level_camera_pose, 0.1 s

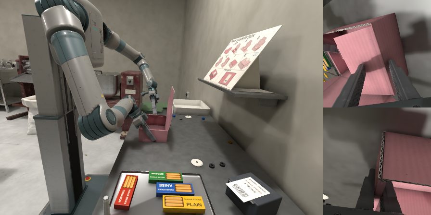R -22 435 816, 59 81 0, 0 1 100, 9. L -24 367 1056, 17 73 -67, 16 65 74, 48. Base. Camera 461, 2 28 96, 100 -6 0
R494609454559581500500501600009 L494592514517573433516565574048 B500500500

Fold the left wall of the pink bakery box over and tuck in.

R494609454559581499500501600000 L493593513522577440517557580048
